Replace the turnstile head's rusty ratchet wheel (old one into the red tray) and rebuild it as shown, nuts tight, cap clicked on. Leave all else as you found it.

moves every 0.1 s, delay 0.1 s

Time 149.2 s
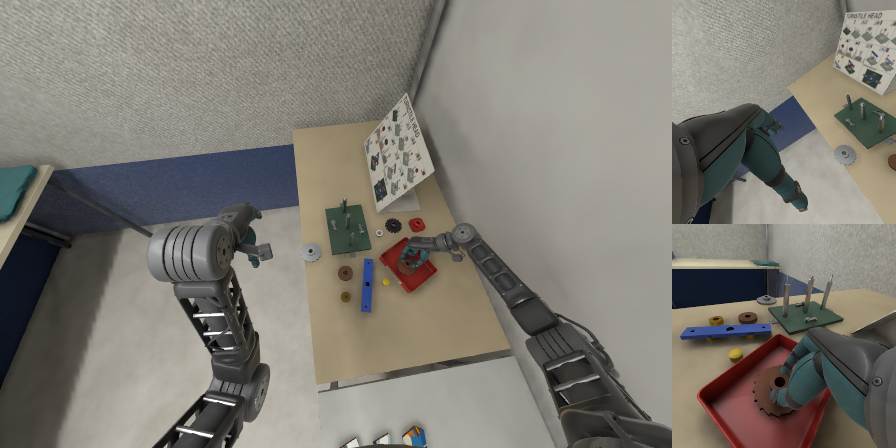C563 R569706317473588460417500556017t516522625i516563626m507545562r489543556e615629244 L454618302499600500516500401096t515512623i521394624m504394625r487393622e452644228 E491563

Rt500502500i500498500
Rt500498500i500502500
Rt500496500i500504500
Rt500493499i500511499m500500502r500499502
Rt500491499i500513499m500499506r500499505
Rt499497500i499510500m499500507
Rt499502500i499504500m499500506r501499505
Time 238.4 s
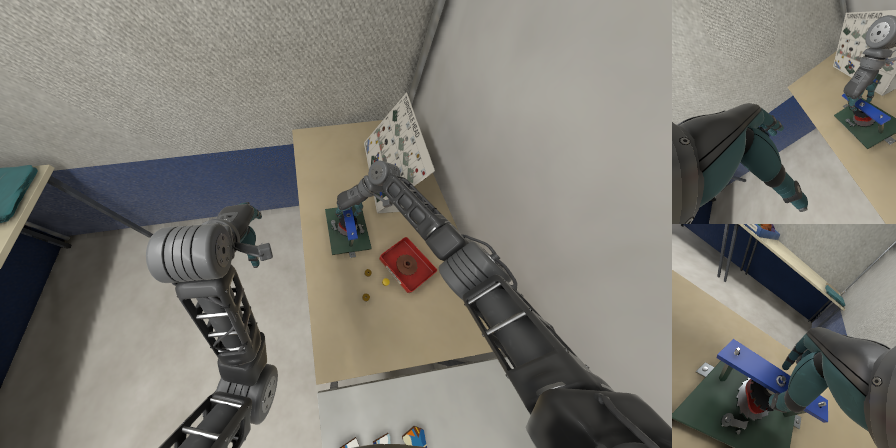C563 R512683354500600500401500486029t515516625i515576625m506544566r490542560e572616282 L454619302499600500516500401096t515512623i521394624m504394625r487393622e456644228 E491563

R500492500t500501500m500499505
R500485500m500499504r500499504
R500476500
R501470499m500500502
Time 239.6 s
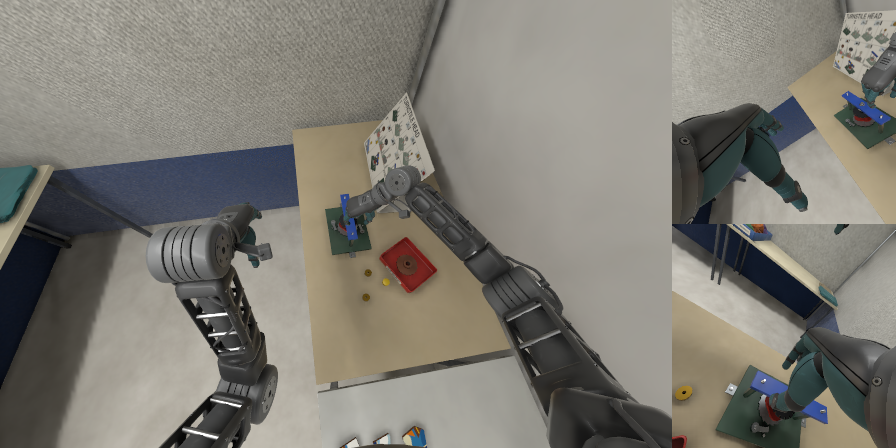C563 R520667335500600501400500494028t515517624i515576625m506544574r490540566e598623269 L454618302499600500516500401096t515512623i521394624m504394625r487393622e456644228 E491563

R517529455499506500500
R515534459500505500500
R514541464499505501500
R511546471500504501500
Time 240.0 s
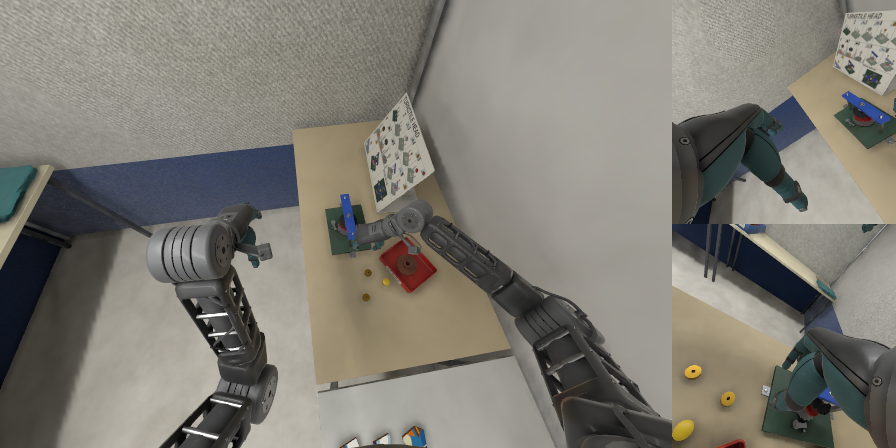C563 R527678317501600500400500503028t515517624i515576625m506544574r490540566e612625255 L454618302499600500516500401096t515512623i521394624m504394625r487393622e456644228 E491563

R508550480
R504548487500501500500
R502539495
R501527498
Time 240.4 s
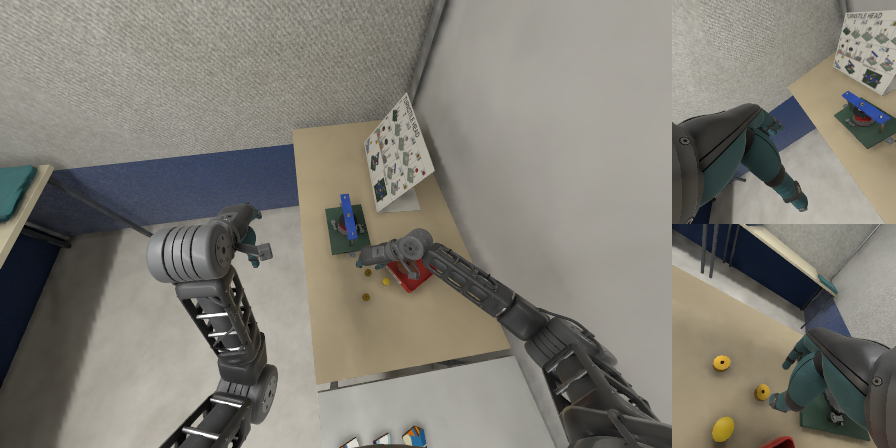C563 R531697308500600500400500507028t515517624i515576625m506544574r490540566e614629246 L454618302499600500516500401096t515512623i521394624m504394625r487393622e456644228 E491563

R501514500
hold
hold
hold
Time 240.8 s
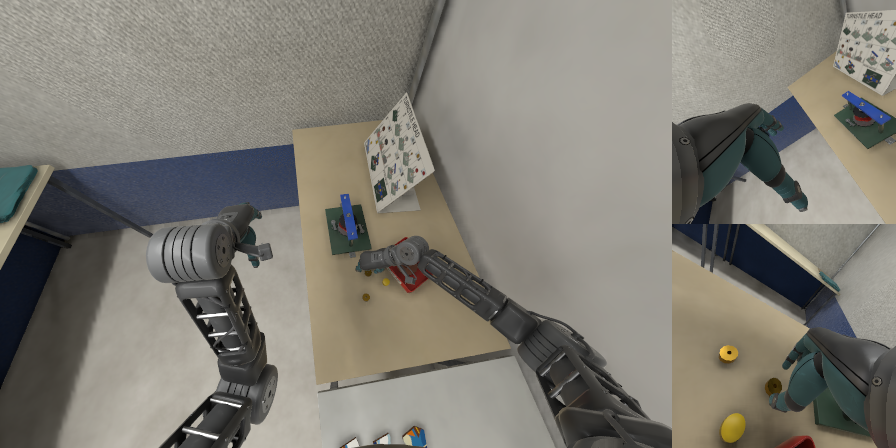C563 R531704307500600500400500507028t515517624i515576625m506544574r490540566e612631245 L454618302499600500516500401096t515512623i521394624m504394625r487393622e456644228 E491563

R500501500
R500503500
R500505500
R501506500
R501506500
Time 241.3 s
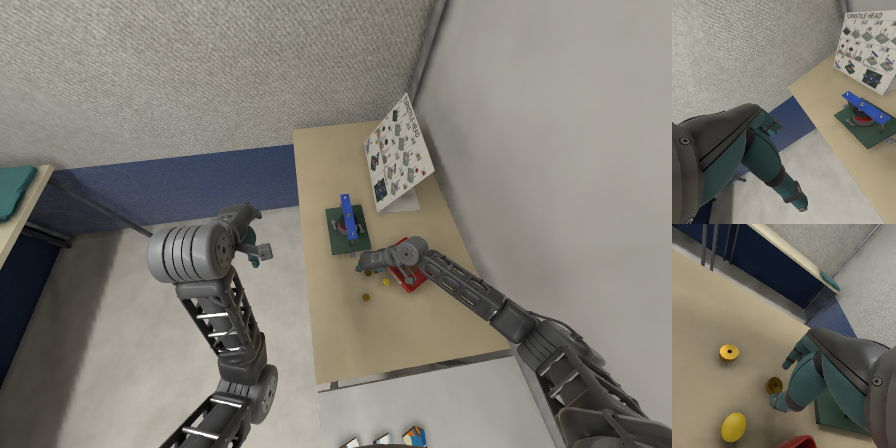C563 R531705307500600500400500507028t515517624i515576625m506544574r490540566e612631245 L454619302499600500516500401096t515512623i521394624m504394625r487393622e456644228 E491563

R501505500
R500505500
R500505500
R500505500
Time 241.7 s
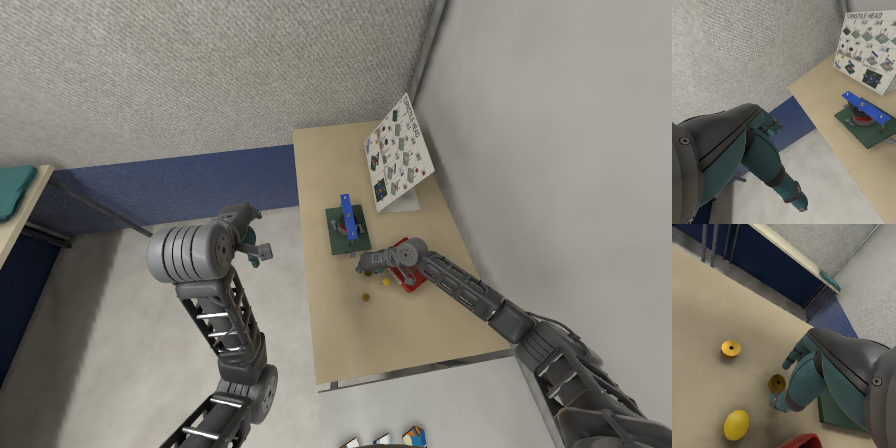C563 R531707307500600500400500507028t515517624i515576625m506544574r490540566e611632245 L454618302499600500516500401096t515512623i521394624m504394625r487393622e456644228 E491563

R500504500
R500504500
R500504500
R500504500
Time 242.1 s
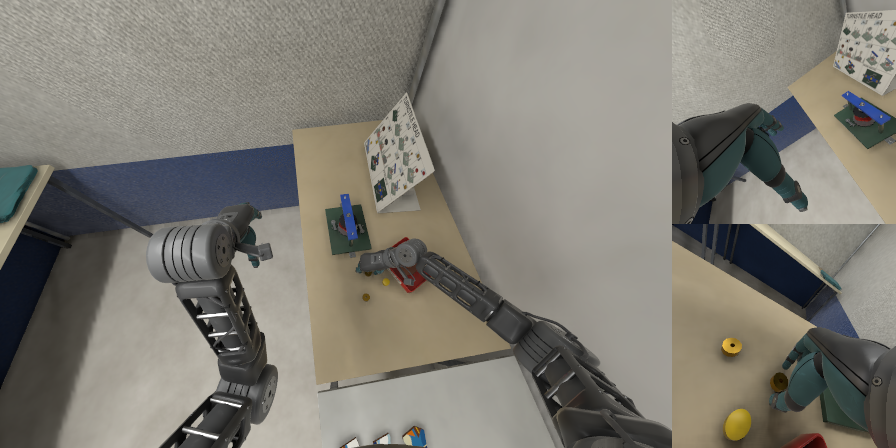C563 R531709307500600500400500507028t515517624i515576625m506544574r490540566e610632245 L454618302499600500516500401096t515512623i521394624m504394625r487393622e456644228 E491563

R500504500
R500500500
hold
hold
hold
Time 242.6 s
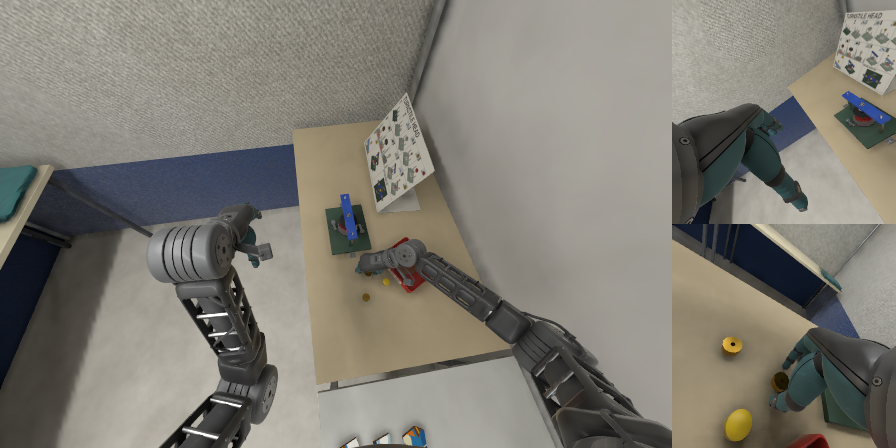C563 R531710307500600500400500507028t515517624i515576625m506544574r490540566e610632245 L454619302499600500516500401096t515512623i521394624m504394625r487393622e456644228 E491563

hold
hold
R501499500
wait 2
R500499500
hold
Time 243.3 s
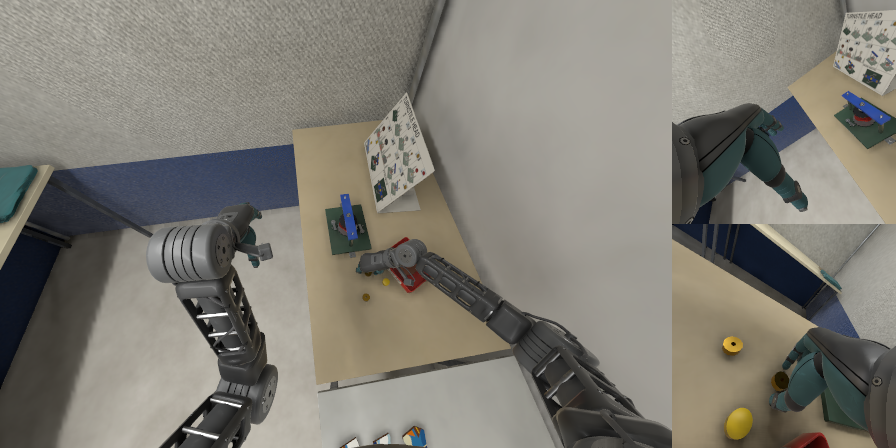C563 R531710307500600500400500507028t515517624i515576625m506544574r490540566e610632245 L454618302499600500516500401096t515512623i521394624m504394625r487393622e456644228 E491563

hold
hold
Rt500505500i500495500
hold
Rt500505500i500495500
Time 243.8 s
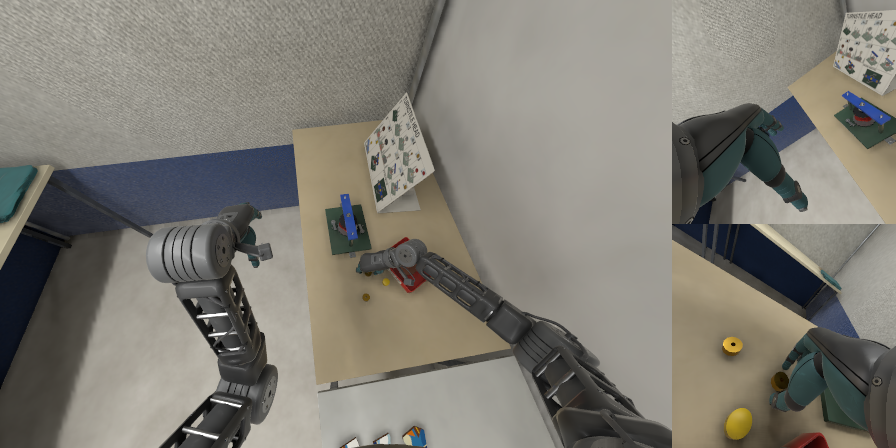C563 R532709307500600500400500507025t515519625i515574625m506544574r490540566e610632245 L454618302499600500516500401096t515512623i521394624m504394625r487393622e456644228 E491563

Rt500505500i500495500
Rt500504500i500495500
Rt500504500i500495500
Rt500505500i500495500
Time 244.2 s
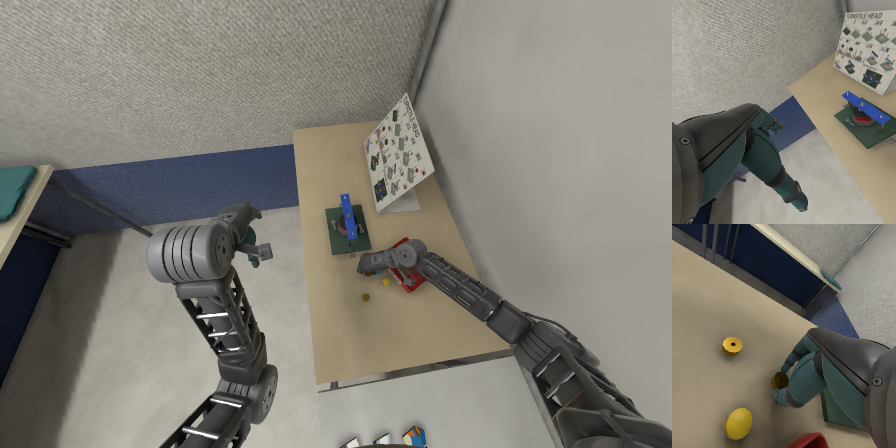C563 R532709307500600500400500507016t515525625i515568625m506544574r490540566e610632245 L454618302499600500516500401096t515512623i521394624m504394625r487393622e456644228 E491563

Rt500505500i500495500
Rt499505500i500495500
Rt500503499i500496499
Rt501510497i502490497m500500498r500500498
Rt502516495i503485495m500500497r500500497
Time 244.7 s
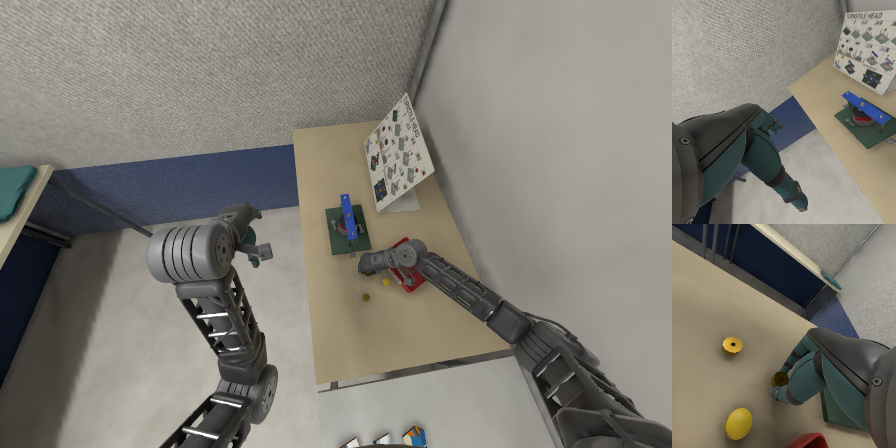C563 R531709307500600500400500507012t515527625i515565626m506544574r490540566e610632245 L454619302499600500516500401096t515512623i521394624m504394625r487393622e456644228 E491563

R500497500t502518494i503484494m500500497
R499490500t501518495i502483494m500500497r500500497
R500479500m500500497r500500497
R500465501t501517495m500500497
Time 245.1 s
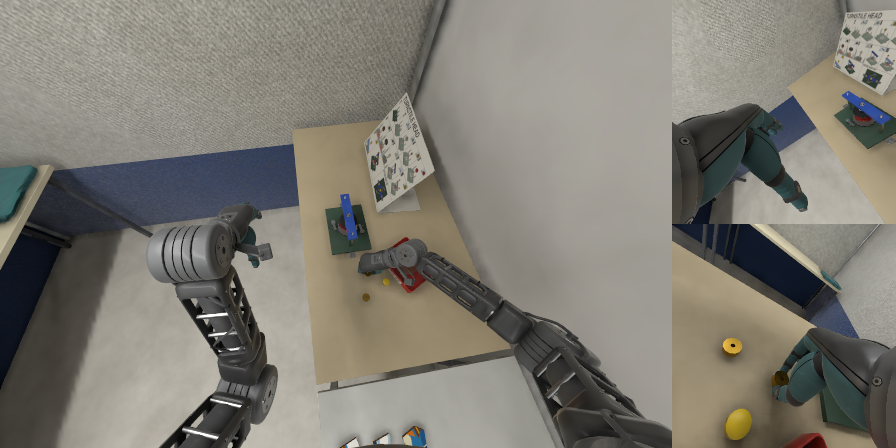C563 R531708307500600500400500507010t516529624i516564625m506544571r490540563e611632245 L454618302499600500516500401096t515512623i521394624m504394625r487393622e456644228 E491563

R500456503500501500500m500500497r500500497
R498453507500503500500
R495457516500506500500m500500497r500501497
R492463529500509500500
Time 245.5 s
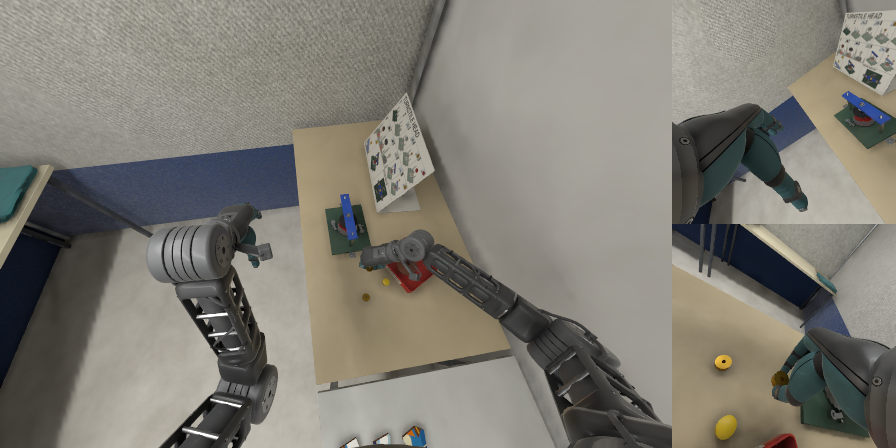C563 R531692308500600500400500509010t516529624i515563625m507544567r490541559e616628246 L454619302499600500516500401096t515512623i521394624m504394625r487393622e456644228 E491563

R490469539499512500500m500500497r500501498
R488471545499515500500
R486472547500516500500m500501498r500501498
R486474549501516500500
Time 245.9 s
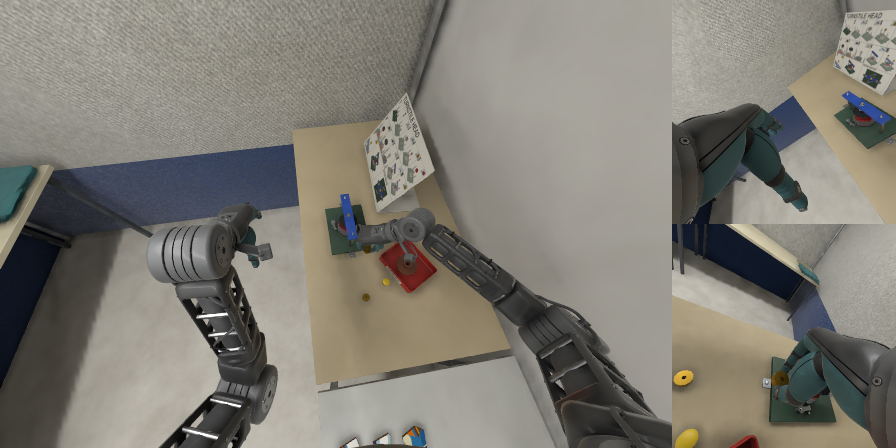C563 R527679322500600499403500524010t516529624i515564625m507544564r490542557e611627253 L454619302499600500516500401096t515512623i521394624m504394625r487393622e456644228 E491563

R486477551501517500500
R486481552500518500500
R485486553500518500500
R485492554501518500500
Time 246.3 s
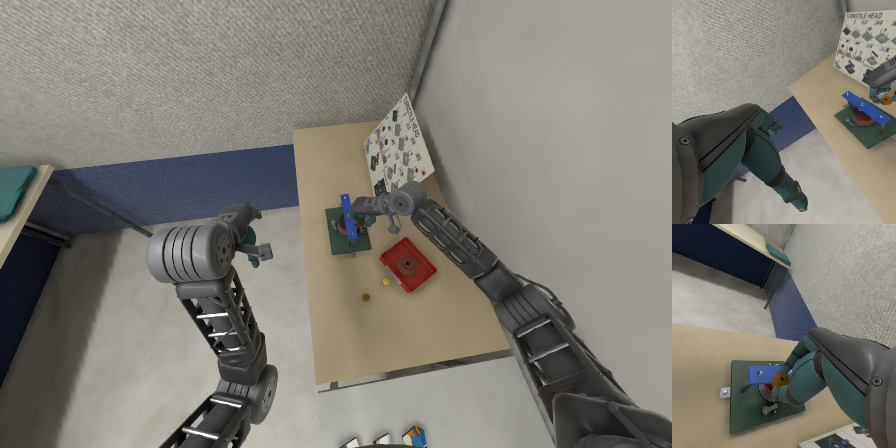C563 R522670342500600499411500546010t516529624i515564625m507545563r490542556e600626264 L454619302499600500516500401096t515512623i521394624m504394625r487393622e456644228 E491563

R485496554501518500500
R485499554501518499500
R486502548501516499500
R489508538501512500500
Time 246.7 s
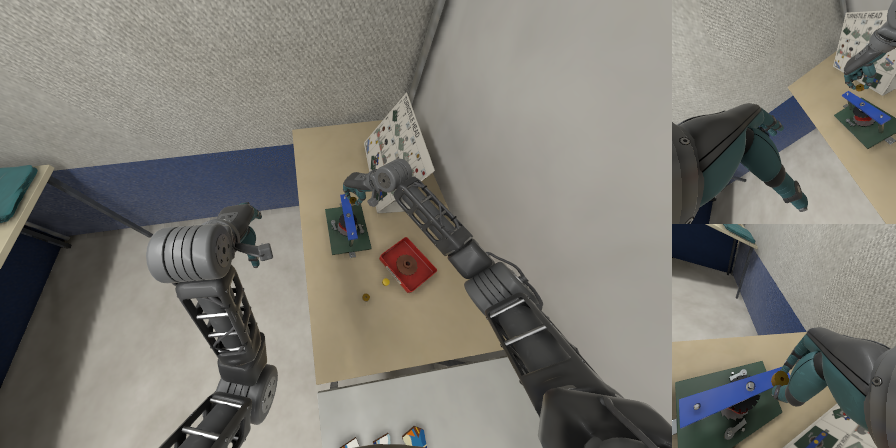C563 R516667364500600499425501566010t516529624i515564625m507545563r490542556e585622275 L454619302499600500516500401096t515512623i521394624m504394625r487393622e456644228 E491563

R494515525501508500500
R497521514501505500500
R499519506
R500511501
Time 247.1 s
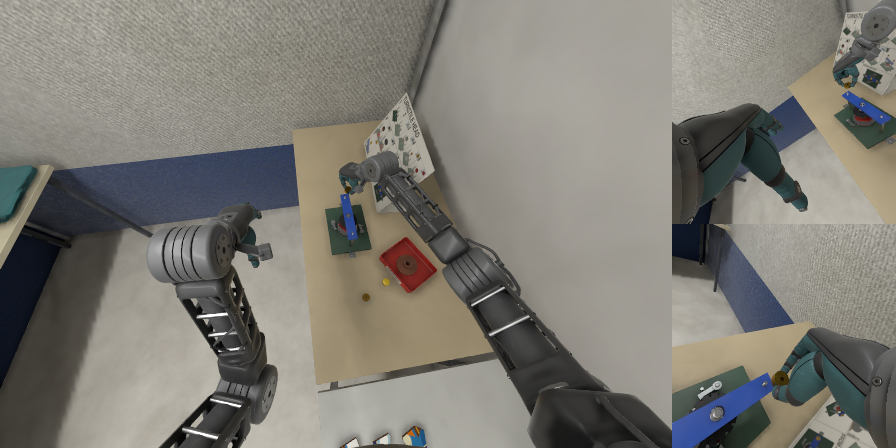C563 R512672375500600499434500576010t516529624i515564625m507545563r490542556e573619280 L454618302499600500516500401096t515512623i521394624m504394625r487393622e456644228 E491563

hold
hold
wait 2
R499501499
R497502498
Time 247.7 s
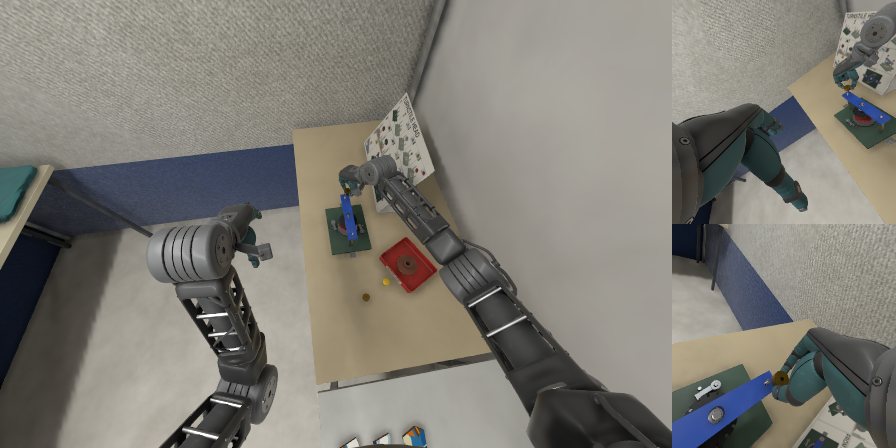C563 R512675375500600500435500576010t516529624i515563625m507545563r490542556e573619280 L454618302499600500516500401096t515512623i521394624m504394625r487393622e456644228 E491563

R496503496
R496503496
R497504497
R497504498
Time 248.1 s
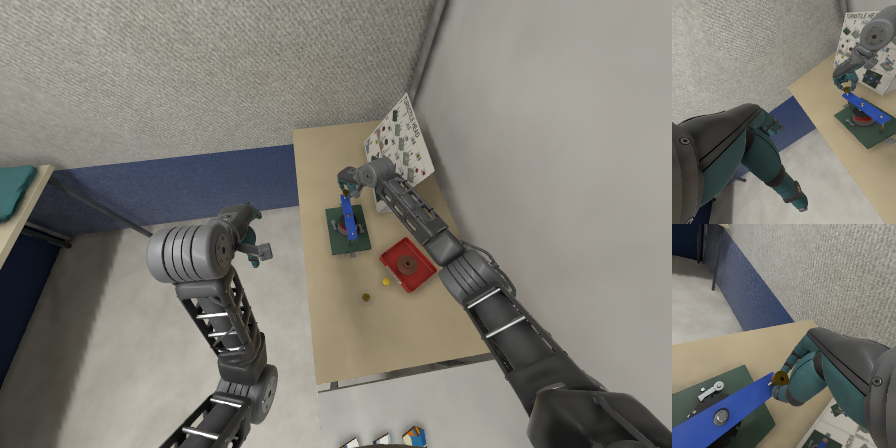C563 R511676374500600500435500576010t516529624i515563625m507545563r490542556e572620280 L454618302499600500516500401096t515512623i521394624m504394625r487393622e456644228 E491563

R498505498
R500505499
R500505500
R500505501
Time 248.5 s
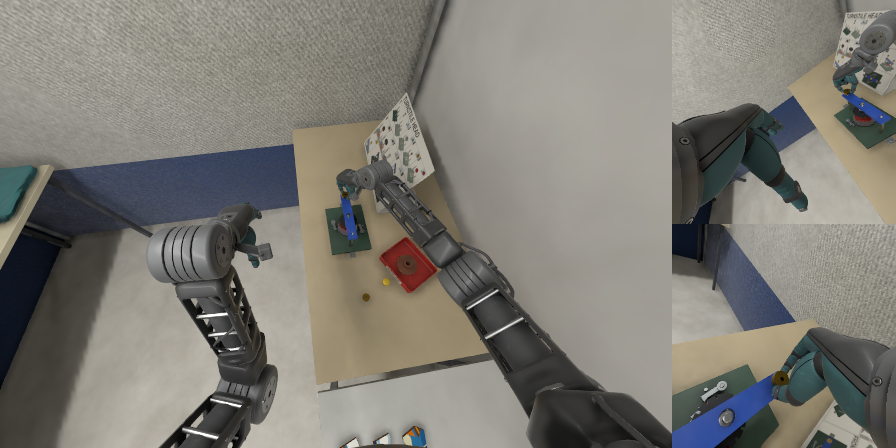C563 R510678373500600500435500576010t516529624i515563625m507545563r490542556e572620279 L454619302499600500516500401096t515512623i521394624m504394625r487393622e456644228 E491563

R500506500
R500505500
R500500500
hold
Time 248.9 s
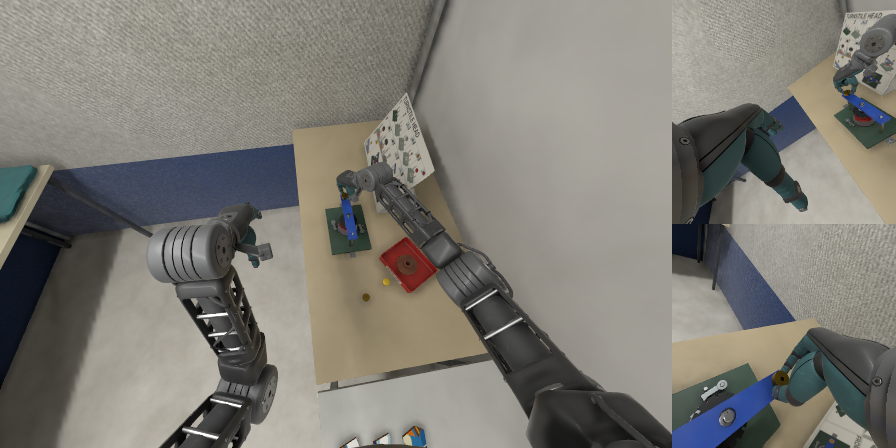C563 R510680374500600500435500576010t516529624i515563625m507545563r490542556e571621279 L454618302499600500516500401096t515512623i521394624m504394625r487393622e456644228 E491563

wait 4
Rt500515496i502486496r500501500
Rt500506499i501494499
Rt500499500i500501500r500499500
Rt500497500i500503500r500499500
Rt500496500i500505500
Rt500491500i500509500m500498503r500499504
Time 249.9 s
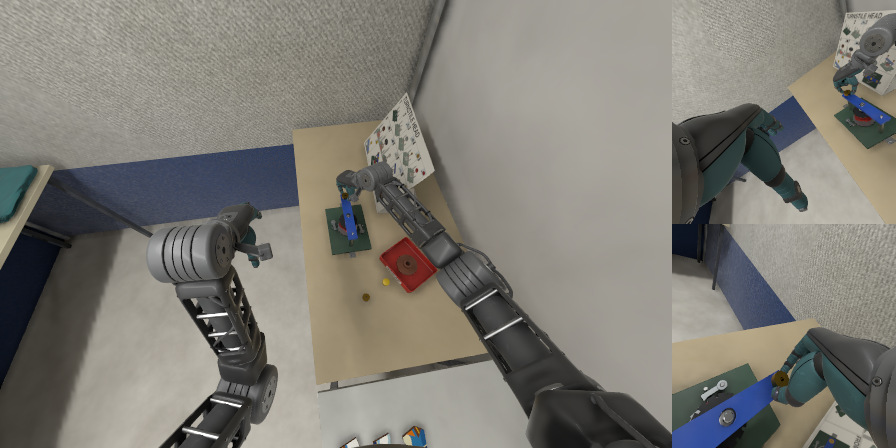C563 R510679374500600500435500576015t515526624i515567625m507545563r490542556e571621279 L454619302499600500516500401096t515512623i521394624m504394625r487393622e456644228 E491563

Rt500493500m500499507r500499505
Rm500498507r500500507
Rm500500506r500499506
Rm500500505r500499505
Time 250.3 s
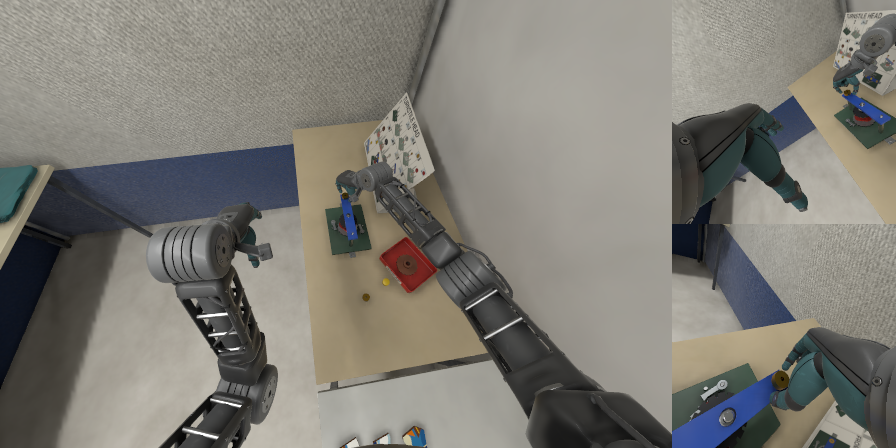C563 R510680374500600500435500576024t515519624i515574625m507543570r490541562e571621279 L454618302499600500516500401096t515512623i521394624m504394625r487393622e456644228 E491563

hold
R503499496
R507499491r500500501
R512499491
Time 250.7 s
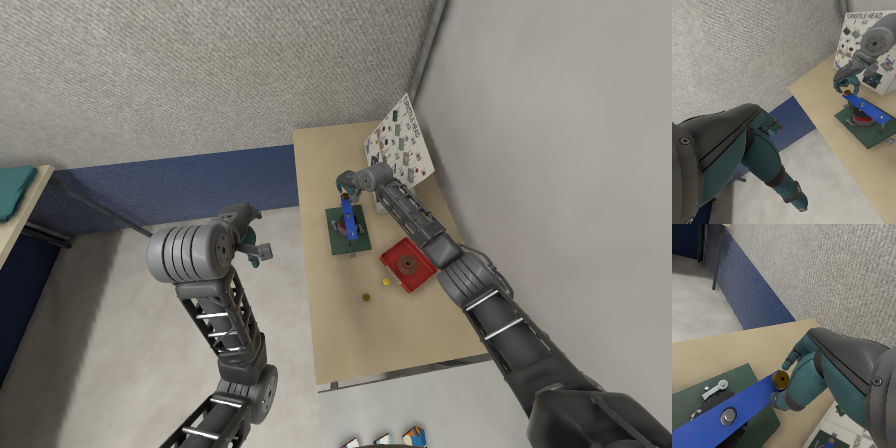C563 R511679373500600500435500576025t515519624i515574625m507543574r490540565e572621279 L454618302499600500516500401096t515512623i521394624m504394625r487393622e456644228 E491563

R513500496
R513500499
R514501497i500494500
R514501492i500492499
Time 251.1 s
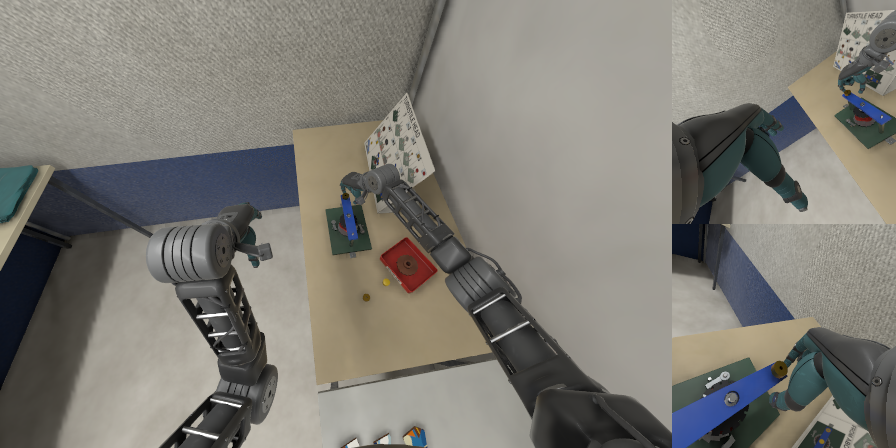C563 R516679371500600500435500576029t515519624i514581626m507543574r490540566e578623276 L454618303499600500516500401096t515512623i521394624m504394625r487393622e456644228 E491563

R512502486t500501500i501490499
R501502478i502488499
R488502471i502490499
R478502483i502494500
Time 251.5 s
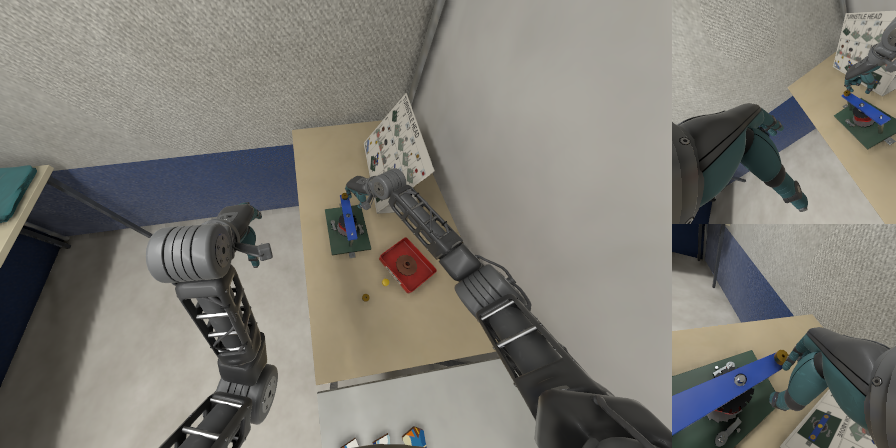C563 R518679366500600500435500576023t515519624i515571625m507543574r490540566e582625273 L455619302500600500516500401096t515512623i521394624m504394625r487393622e456644228 E491563

R478501504i500501500
R486499519i500504501
R494499518i499505501
R503500514i499505501
